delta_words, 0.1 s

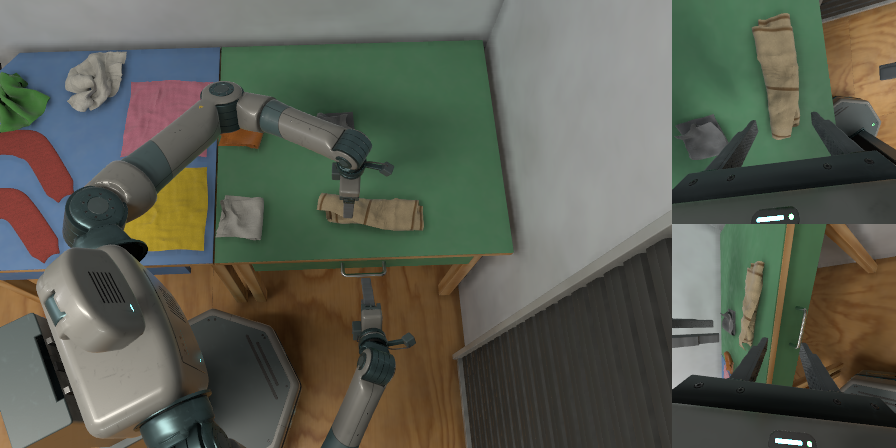R 89 1494 346, -4 61 79, 3 79 -61, 60. L 45 1413 589, 1 100 0, -6 0 -100, 100. Base. Camera 2357, 1 94 34, 100 -1 0

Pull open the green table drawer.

R right 2 down 23 away 8 close 7 L right 0 B500500500
